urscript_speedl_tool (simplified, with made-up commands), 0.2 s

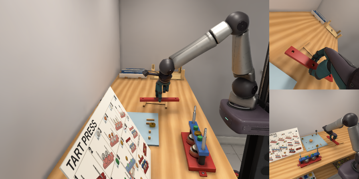R 139 416 1065, 0 100 0, -1 0 100, 26, tips 15 25 124, 23 66 125, 7 66 126, -10 42 56, -22 42 51. Base. Camera 488, 0 32 95, 100 0 0

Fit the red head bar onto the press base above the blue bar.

speedl(in_tool([-0.031, -0.197, -0.094, -0.01, 0.01, -0.73]), a=5)
rq_move(226)
set_thumb([0.000, 0.009, -0.005])
set_index([0.004, -0.005, -0.004])
set_middle([0.000, 0.000, 0.000])
set_ring([0.000, 0.000, 0.000])
set_little([0.000, 0.000, 0.000])
set_base([0.000, 0.000, 0.00])
